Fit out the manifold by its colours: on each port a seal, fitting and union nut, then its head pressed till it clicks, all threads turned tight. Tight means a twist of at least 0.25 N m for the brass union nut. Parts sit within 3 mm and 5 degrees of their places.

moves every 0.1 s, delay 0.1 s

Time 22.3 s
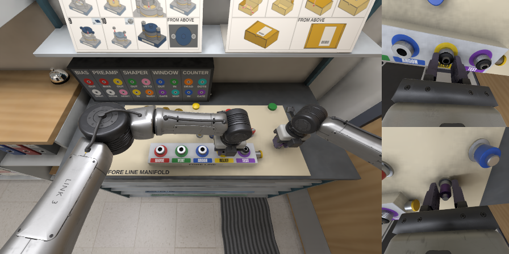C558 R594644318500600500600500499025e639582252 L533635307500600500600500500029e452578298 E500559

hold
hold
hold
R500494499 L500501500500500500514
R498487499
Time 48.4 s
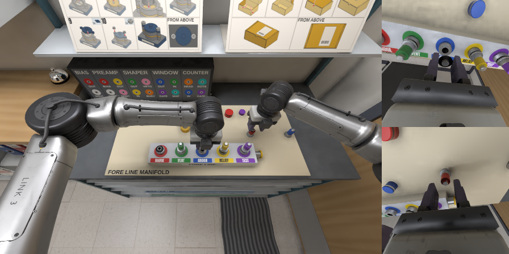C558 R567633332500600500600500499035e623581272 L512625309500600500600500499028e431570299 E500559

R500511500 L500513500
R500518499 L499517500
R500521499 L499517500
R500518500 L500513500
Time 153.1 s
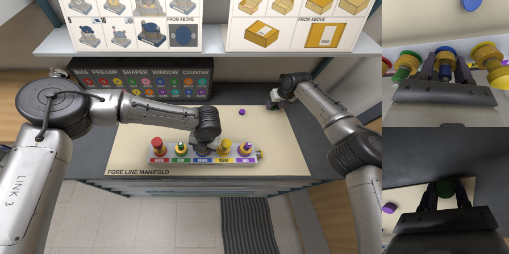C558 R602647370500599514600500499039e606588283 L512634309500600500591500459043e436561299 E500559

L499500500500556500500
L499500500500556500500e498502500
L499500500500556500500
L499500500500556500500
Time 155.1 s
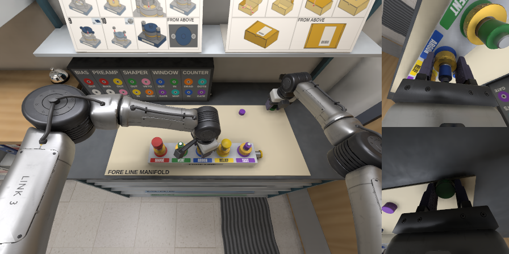C558 R602647370500599514600500499039e606588283 L512635309500600500457500590051e434565299 E500559

hold
hold
hold
L500500500500477500500
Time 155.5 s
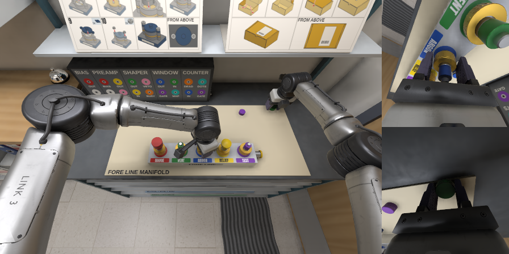C558 R602647370500599514600500499039e606588283 L512635309500600500457500590051e434565299 E500559

L500500500500454500500e501498500
L500500500500445500500
L500500500500444500500
L500500500500444500500e501498500
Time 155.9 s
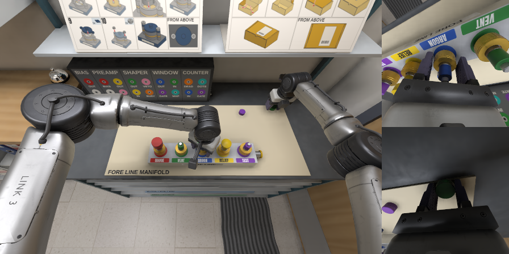C558 R602647370500599514600500499039e606588283 L512634309500600500411500546051e434564299 E500559

L500500500500444500500
L500500500500444500500
L500500500500444500500e502497500
L500500500500445500500
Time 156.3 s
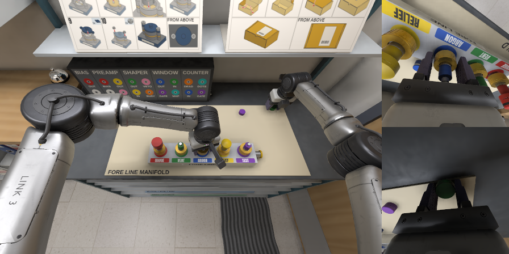C558 R602647370500599514600500499039e606588283 L512635309500600500407500464051e434564299 E500559

L500500500500445500500
L500500500500444500500e502497500
L500500500500444500500
L500500500500444500500
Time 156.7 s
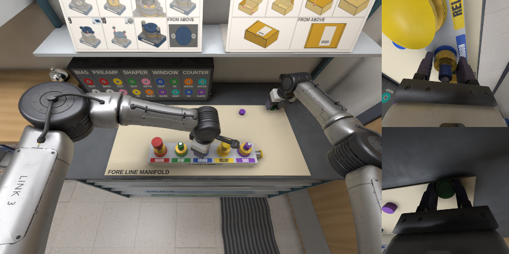C558 R602647370500599514600500499039e606588283 L512634309500600500463500407051e435563299 E500559

L500500500500444500500e502497500
L500499500500444500500
L500499501500444500500
L500501500500444500500e503497500
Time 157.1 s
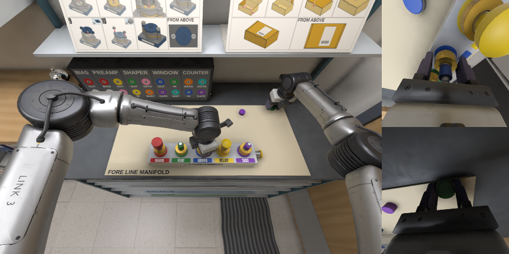C558 R602647370500599514600500499039e606588283 L512634309500600500545500411051e435562299 E500559

L500501500500444500500
L500500500500445500500
L500499500500444500500e502497500
L500500500500444500500
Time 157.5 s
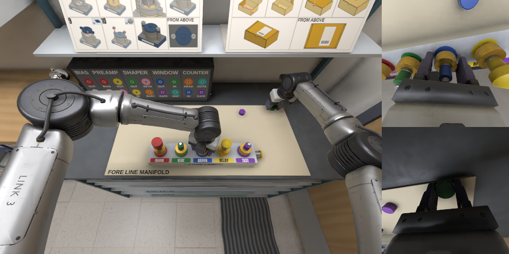C558 R602647370500599514600500499039e606588283 L512635309500600500596501473051e436561299 E500559

L500500500500448499460e502496500
L500500500500464499460
L500499500500486500460
L500500500500517500460
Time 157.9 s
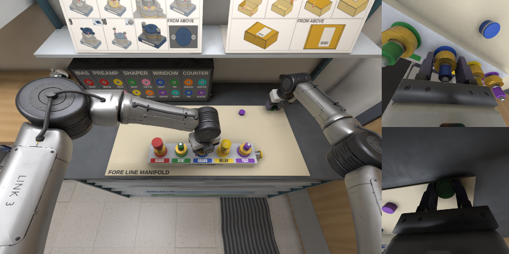C558 R602648370500599514600500499039e606589283 L512635309500600500594500535044e436560299 E500559

L500500500500543500490
L500500500500554500490e500502500
L500500500500556500490
L500500500500556500500
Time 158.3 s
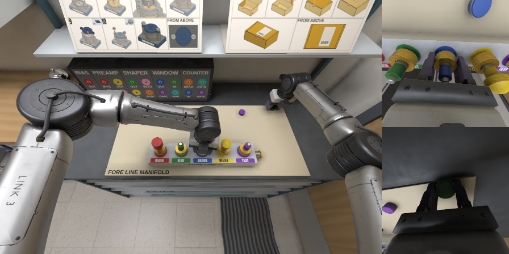C558 R602647370500599514600500499039e606588283 L512635309500600500597500475043e436561299 E500559

L499500500500556500500e499501500
L499500500500556500500
L499500500500556500500
L499500500500556500500e499502500
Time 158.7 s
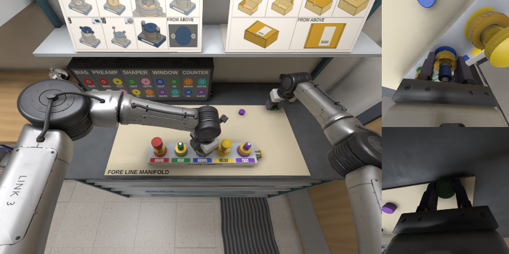C558 R602647370500599514600500499039e606588283 L512634309500600500546500411043e435561299 E500559

L499500500500556500500
L499500501500556500500
L499500501500556500500e500500500
L499500501500556500500
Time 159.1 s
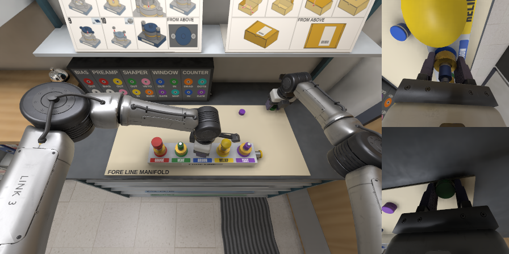C558 R602647370500599514600500499039e606588283 L512634309500600500465500406043e435563299 E500559

L499500501500556500500
L499500501500556500500
L499500501500556500500e500500500
L499500502501556500500
